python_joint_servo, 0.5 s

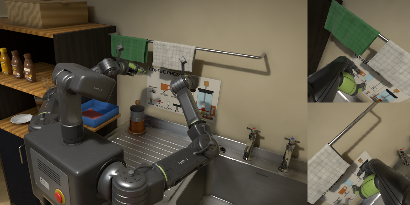R joints 88 11 -56 75 -149 60 -56, 692 50 430, 52 81 -26, 83 -55 -7, 17, tips 15 25 124, 15 70 125, 6 43 74, -10 40 66, -21 39 59. L joints 89 54 -59 96 45 -62 120, 655 282 428, 74 -58 -34, -61 -79 1, 17, tips 15 -24 125, 15 -69 125, 7 -43 74, -10 -40 66, -22 -39 59. Torso joints 463. Base. Camera -361 -606 832, 72 57 -40, 64 -77 4
right.servo_j([1.530, 0.192, -0.975, 1.314, -2.603, 1.054, -0.976])
right.gripper.move(0.017)
right.move_thumb(0.015, 0.025, 0.124)
right.move_index(0.015, 0.070, 0.125)
right.move_middle(0.006, 0.043, 0.074)
right.move_ring(-0.010, 0.040, 0.066)
right.move_little(-0.021, 0.039, 0.059)
left.servo_j([1.557, 0.949, -1.023, 1.676, 0.784, -1.090, 2.087])
left.gripper.move(0.017)
left.move_thumb(0.015, -0.024, 0.125)
left.move_index(0.015, -0.069, 0.125)
left.move_middle(0.007, -0.043, 0.074)
left.move_ring(-0.010, -0.040, 0.066)
left.move_little(-0.022, -0.039, 0.059)
torso.move(0.463)
base.move(0.000, 0.000, 0.000)

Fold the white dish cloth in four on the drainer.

right.servo_j([1.668, 0.154, -1.106, 1.130, -2.536, 0.978, -0.810])
right.move_little(-0.022, 0.039, 0.059)
left.servo_j([1.562, 0.878, -0.994, 1.572, 0.723, -1.072, 2.274])
left.move_middle(0.006, -0.043, 0.074)
left.move_ring(-0.010, -0.040, 0.065)
left.move_little(-0.021, -0.040, 0.059)
torso.move(0.461)
